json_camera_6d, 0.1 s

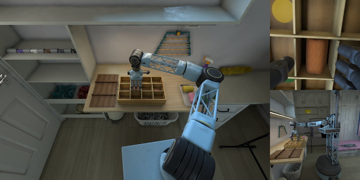R 9 -43 1032, 0 62 78, 0 78 -62, 75, tips 0 -50 176, 30 48 179, 0 48 178, -30 49 178. Base. Camera 882, 0 -62 -78
{"arm": {"position": [0.009, -0.043, 1.032], "rotation": [1.000, 0.005, 0.002, -0.002, 0.782, -0.623], "gripper": 0.075, "thumb": [0.000, -0.050, 0.176], "index": [0.030, 0.048, 0.179], "middle": [0.000, 0.048, 0.178], "ring": [-0.030, 0.049, 0.178]}, "base": [0.000, 0.000, 0.000]}

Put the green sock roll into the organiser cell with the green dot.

{"arm": {"position": [0.010, -0.046, 1.027], "rotation": [1.000, 0.004, 0.002, -0.002, 0.785, -0.620], "gripper": 0.082, "thumb": [0.000, -0.054, 0.176], "index": [0.030, 0.051, 0.178], "middle": [0.000, 0.051, 0.178], "ring": [-0.030, 0.051, 0.179]}, "base": [0.000, 0.000, 0.000]}
